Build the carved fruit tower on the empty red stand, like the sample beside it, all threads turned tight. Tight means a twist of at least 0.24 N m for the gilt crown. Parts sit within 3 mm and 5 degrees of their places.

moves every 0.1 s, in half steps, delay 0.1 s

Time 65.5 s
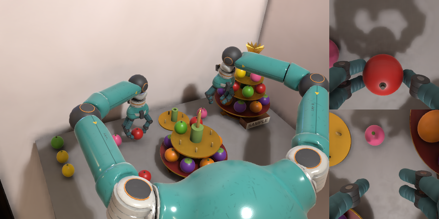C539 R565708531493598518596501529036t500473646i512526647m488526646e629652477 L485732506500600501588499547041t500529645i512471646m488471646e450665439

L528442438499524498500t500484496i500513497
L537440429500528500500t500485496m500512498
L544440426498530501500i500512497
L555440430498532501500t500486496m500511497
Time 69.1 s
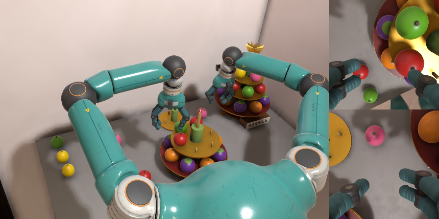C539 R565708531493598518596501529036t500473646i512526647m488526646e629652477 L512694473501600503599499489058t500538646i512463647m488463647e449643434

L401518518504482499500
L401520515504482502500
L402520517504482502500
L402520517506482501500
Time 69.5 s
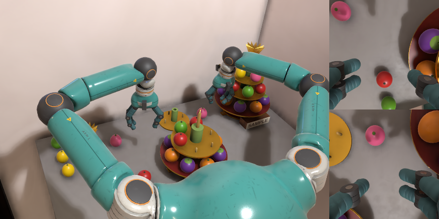C539 R565708531493598518596501529036t500473646i512526647m488526646e629652477 L490698477500600506600499503058t500538646i512463647m488463647e436646424

L401520518506482501500
L402520517504482502500
L401522518504480502500e472508463
L402522517506482501500e476504465
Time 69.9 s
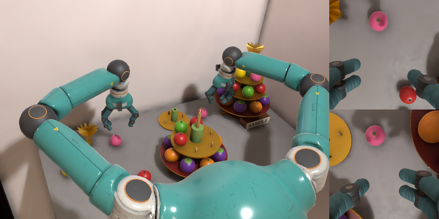C539 R565708531493598518596501529036t500473646i512526647m488526646e629652477 L468703481499600510598499517058t500538646i512463647m488463647e427649415

L402520517506482501500
L402520517504482502500
L402520517505482504500
L402520517505482504500
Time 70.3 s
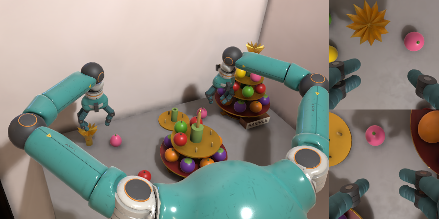C539 R565708531493598518596501529036t500473646i512526647m488526646e629652477 L446707485497599513595499531058t500538646i512463647m488463647e422651408

L402522517504482502500
L403524518504482502500
L405528517505482504500
L408532517505482504500
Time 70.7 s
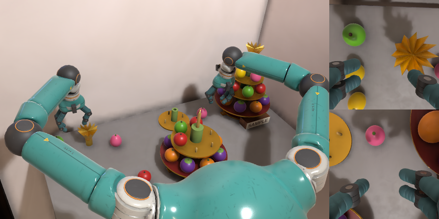C539 R565708531493598518596501529036t500473646i512526647m488526646e629652477 L424712489494599515590499544058t500538646i512463647m488463647e420655406

L414538515505482504500
L436542511504486502500
L460540507502488503500
L482524503
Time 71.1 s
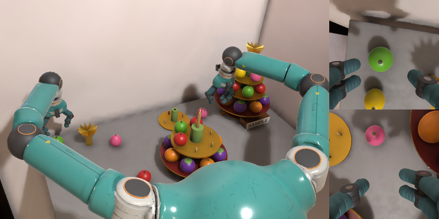C539 R565708531493598518596501529036t500473646i512526647m488526646e629652477 L407722493490598517583499555058t500538646i512463647m488463647e420661408

hold
R500500500
L500500500
L500504500
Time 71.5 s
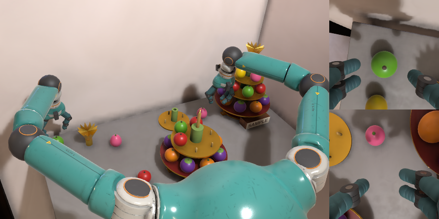C539 R565708531493598518596501529036t500473646i512526647m488526646e629652477 L407723493489598517583499556058t500538646i512463647m488463647e420661408

L500524500
L500544500e501510504
L500554500
L501552502t500496500i500504500m500504500
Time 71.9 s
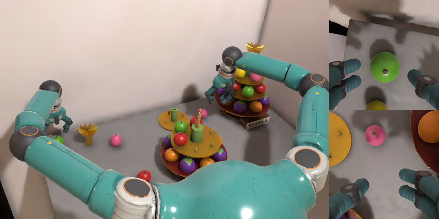C539 R565708531493598518596501529036t500473646i512526647m488526646e629652477 L406729493489598517583500556058t500538646i512463647m488463647e420663408

L501544502t500495500i500505500m500505500
L500530500t500495500i500505500m500505500
L500514500t500495500i500505500m500505500
L502504499t500499500i500501500m500501500
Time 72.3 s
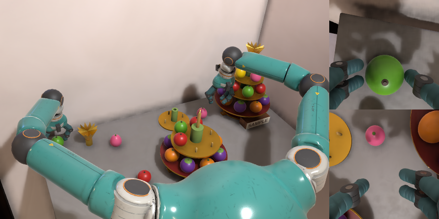C539 R565708531493598518596501529036t500473646i512526647m488526646e629652477 L406738493489598517583500556049t500533646i512468647m488468647e420666409

Lt500491498i500507499m500507499
L500498500t500481495i500514497m500514497
L498486501t500476492i500519495m500519495
L500472500t500481494i500516496m500516496
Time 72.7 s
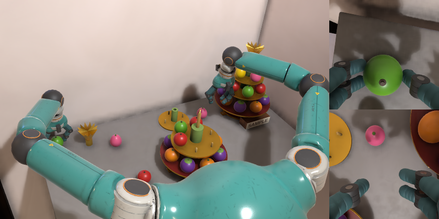C539 R565708531493598518596501529036t500473646i512526647m488526646e629652477 L407737493489598517583500556041t500529645i512471647m488471647e420667409

L502456499t500484495i500514496m500514496
L506442501500498500500t500487496i500511497m500512497
L521430501500494500500t500489497i500510498m500510498
L540424503500492500500t500490498i500509498m500509498
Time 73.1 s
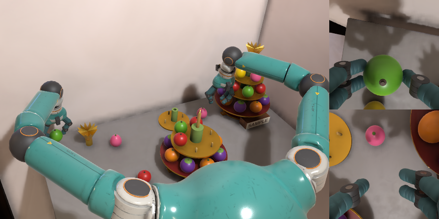C539 R565708531493598518596501529036t500473646i512526647m488526646e629652477 L408727493489598517582499557041t500529645i512471647m488471646e420663408

L560424502500490500500i500508498
L577432502499490498500
L588440503499490498500m500508499
L594448504500490500500t500490498e519468518
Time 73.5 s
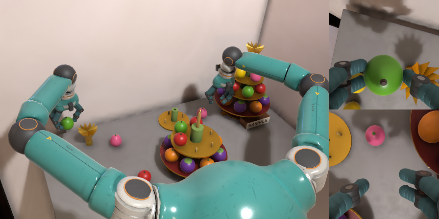C539 R565708531493598518596501529036t500473646i512526647m488526646e629652477 L422711493488598516578499563041t500530645i512472646m488471646e421656408

L596454504500490500500i500507499
L599458505499490498500
L599460505499490498500t500491498i500506499m500507499
L601462504500490500500t500492498
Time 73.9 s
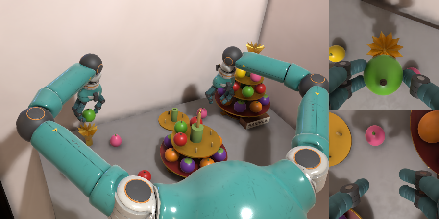C539 R565708531493598518596501529036t500473646i512526647m488526646e629652477 L446700494487598515572499569042t500530645i512471647m488471647e427649415

L601462504500490500500i500506499m500506499
L601462504499490498500t500493499
L599460505499490498500i500505499
L599460505500490500500e553470540
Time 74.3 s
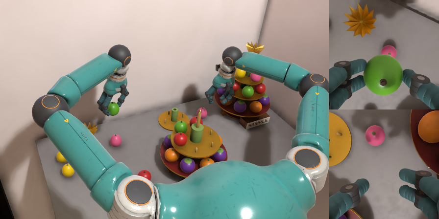C539 R565708531493598518596501529036t500473646i512526647m488526646e629652477 L466692494486598514567499574042t500530646i512471647m488471647e433646422

L599462505500490500500t500494499m500505499
L598462503500490500500i500504499
L600462502499490498500t500495499m500504499
L601460504500490500500
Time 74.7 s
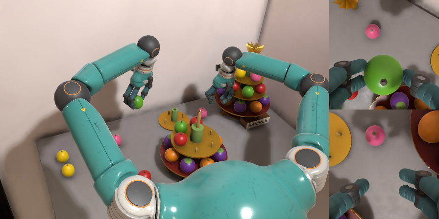C539 R565708531493598518596501529036t500473646i512526647m488526646e629652477 L488684494485598513561499579042t500530646i512471647m488471647e446640430

L601462504500490500500
L601462504500490500500
L601462504500490500500t500494498
L601464501500490500500m500505499e592468513
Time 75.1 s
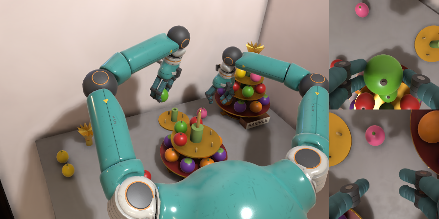C539 R565708531493598518596501529036t500473646i512526647m488526646e629652477 L510675495484598511555500584042t500530646i512471647m488471647e463635438

L602468498502490499500e596462504
L602472495502490499500t500492499i500506499m500506499e601470504
L603482490500490500500t500490498i500507498m500508498
L602496482500490500500i500508498
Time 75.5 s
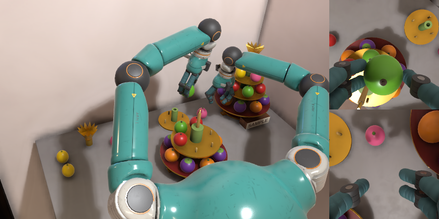C539 R565708531493598518596501529036t500473646i512526647m488526646e629652477 L533669494483598510548499588042t500530646i512471647m488471647e485628440

L591522471500490500500i500507498
L578546463502490499500t500492498i500506499m500507499
L556572468502492499500m500506499
L536588478499492498500i500505499
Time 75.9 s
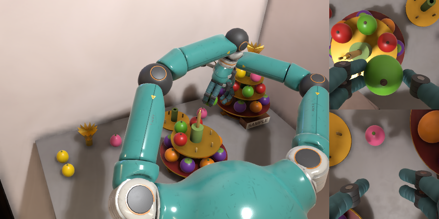C539 R565708531493598518596501529036t500473646i512526647m488526646e629652477 L552675487482598509541499591042t500530646i512471647m488471647e500629440

L518582491499492498500
L508564497500494500500
L503534498500496500500t500493498
L500510497
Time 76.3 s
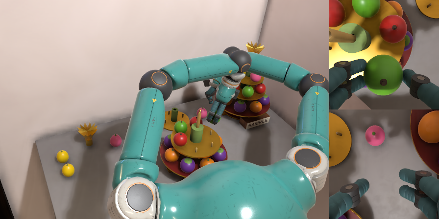C539 R565708531493598518596501529036t500473646i512526647m488526646e629652477 L555691485482598508536500593042t500530646i512471647m488471647e501636443

hold
L498500501t500491498i500506499m500507498
L501504502t500490498i500507499m500508498
L501522502
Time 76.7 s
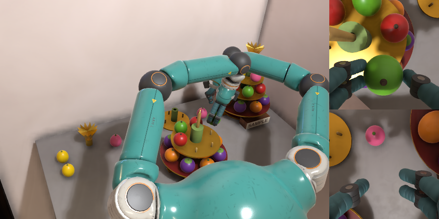C539 R565708531493598518596501529036t500473646i512526647m488526646e629652477 L555692485482598507536499593042t500530645i512471647m488471647e501637443

L500542500
L498550501
L498548501t500493498i500505499m500505499
L500538500t500498500i500502500m500502500
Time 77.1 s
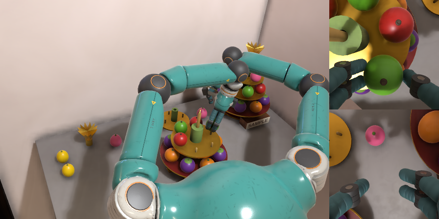C539 R565708531493598518596501529036t500473646i512526647m488526646e629652477 L555702485482598507536500593042t500530645i512471647m488471647e500642445

L500528500t500501500i500499500m500499500
L500514500t500502500i500498500m500498500
L500504500t500503500i500496500m500497500
Lt500504500i500496500m500496500
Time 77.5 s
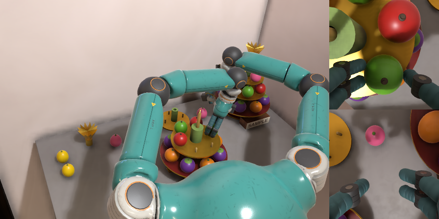C539 R565708531493598518596501529036t500473646i512526647m488526646e629652477 L555706485482598507536499593046t500532646i512470647m488469647e500643446

L500498500t500505500i500495500m500495500
L500488500
L500476500t500502500m500498500
L500460500
